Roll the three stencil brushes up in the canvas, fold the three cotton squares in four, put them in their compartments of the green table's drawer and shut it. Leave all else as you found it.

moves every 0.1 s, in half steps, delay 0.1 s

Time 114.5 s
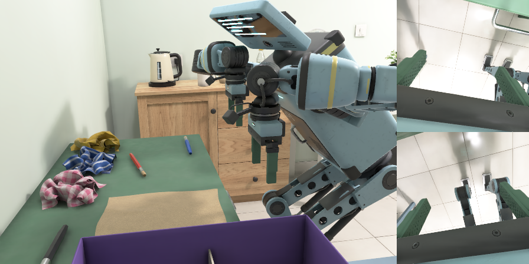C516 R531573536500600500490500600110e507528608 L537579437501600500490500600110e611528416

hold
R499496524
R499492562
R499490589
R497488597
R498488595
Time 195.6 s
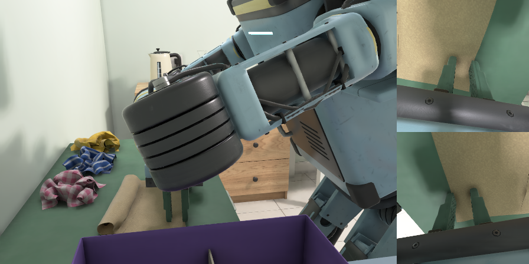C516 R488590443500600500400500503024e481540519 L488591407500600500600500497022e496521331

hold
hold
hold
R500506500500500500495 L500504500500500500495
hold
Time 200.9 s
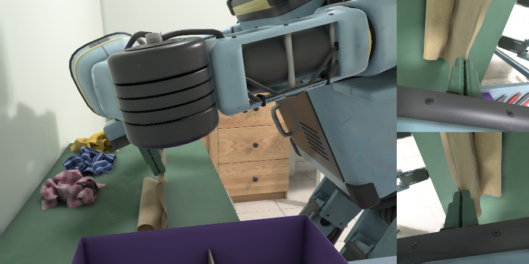C516 R475564443536593505407536489002e471519515 L479565407536593504593464511002e492511334

R438520493500500498500 L439522491e489502525
R442530494500500496500 L444530494500500498500e489504527
R450540495500500496500 L450540495500500496500
R458546496 L456546495500500496500
R466546496500500498500 L466546496500500498500
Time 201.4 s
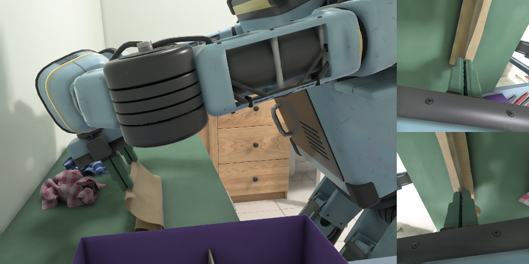C516 R459572441539592505409540489002e471520508 L464572405540592505591460511002e489513341

R474548497500500496500 L476548497500500498500
R484546498 L484546498500500498500
R490542499500500498500 L490544499500500498500
R496540500 L496540500500500498500
R500534500 L500534498
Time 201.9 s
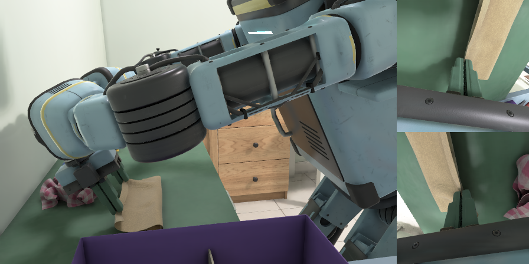C516 R454584440542591505410542489002e472525502 L458585405542591505590458511002e488520347

R502520500 L500520500
R500506500
hold
hold
hold
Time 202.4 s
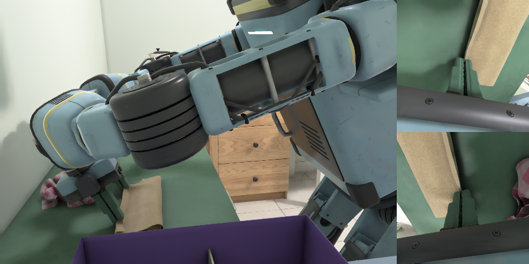C516 R454588441542591505410542489002e472527501 L458588405542591505590458511002e489522348

hold
hold
hold
hold
hold
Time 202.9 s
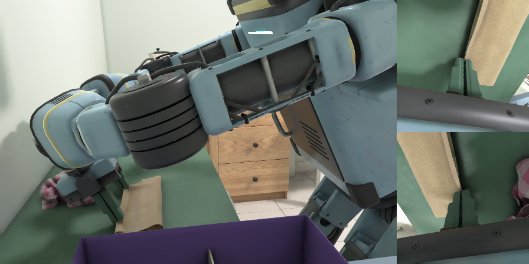C516 R454588441542591505410542489002e472527501 L458588405542591505590458511002e489522348

hold
hold
hold
hold
hold
